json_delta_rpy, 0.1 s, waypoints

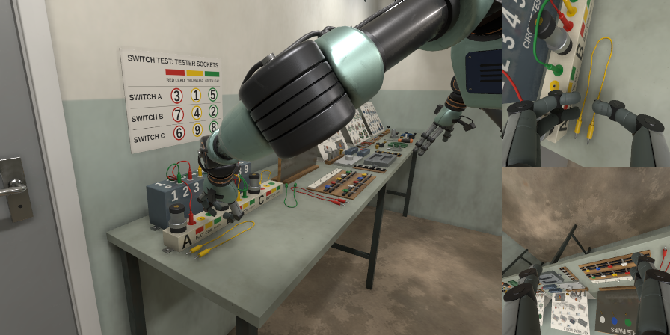R 428 -292 223, 42 -15 -89, -6 98 -19, 126, tips 0 -75 146, 12 74 147, -12 74 147. L 453 481 85, 48 -14 -87, -74 -60 -31, 14, tips 0 16 130, 12 -15 130, -12 -15 131. Base. Camera -226 696 420, 88 -39 -28, -40 -91 1

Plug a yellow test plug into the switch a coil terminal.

{"right": {"position": {"x": -0.4, "y": -0.5, "z": 0.0}, "rotation": {"roll": 0.2, "pitch": -0.1, "yaw": -0.2}}, "left": {"position": {"x": -33.5, "y": 38.2, "z": -14.3}, "rotation": {"roll": 12.5, "pitch": 13.6, "yaw": -1.1}, "grip": 0.12, "thumb": {"thumb_x": 0.0, "thumb_y": 0.6, "thumb_z": 0.1}, "index": {"index_x": 0.0, "index_y": 0.1, "index_z": 0.1}, "middle": {"middle_x": 0.0, "middle_y": -0.2, "middle_z": 0.0}}, "base": {"forward": -0.1, "left": 0.2, "turn_left": 0.0}}
